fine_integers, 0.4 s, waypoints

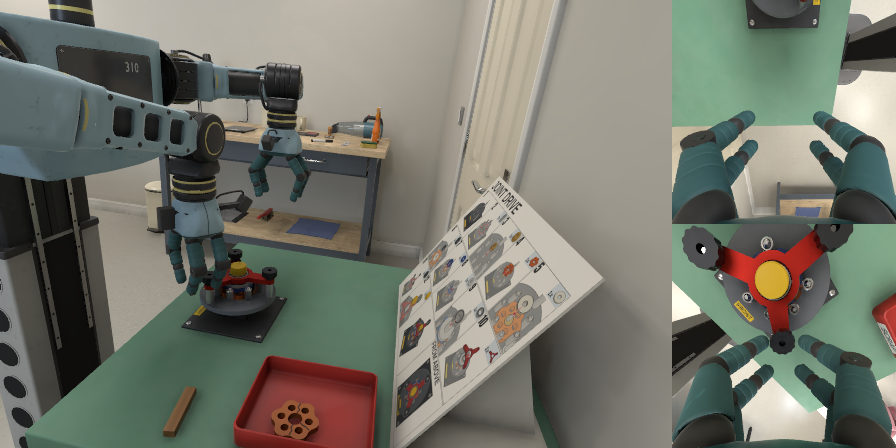R 332 -104 97, 0 -1 -100, 83 -56 0, 29, tips 18 -23 131, 19 23 131, -19 20 130, -19 -20 130. L 355 172 175, 0 0 -100, -100 -4 0, 60, tips 18 38 131, 19 -38 131, -19 -38 131, -19 38 131. Base. Camera 647 -584 403, -20 92 -34, 97 24 9
33157,-10384,9696,27688,14773,-81,2946,1833,-2301,13081,1857,2265,13083,-1857,1970,13004,-1857,-1967,12995,35523,17167,17512,22621,-21770,-45,5967,1847,3804,13096,1857,-3783,13085,-1857,-3784,13115,-1857,3785,13093,0,0,0

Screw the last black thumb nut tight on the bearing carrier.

35152,-10353,9704,15087,27489,67,2821,1891,-1991,13134,1857,2096,13082,-1857,2023,13090,-1857,-2025,13082,35544,17181,17515,22626,-21774,-55,5999,1843,3767,13096,1857,-3819,13086,-1857,-3821,13117,-1857,3735,13118,0,-3,0
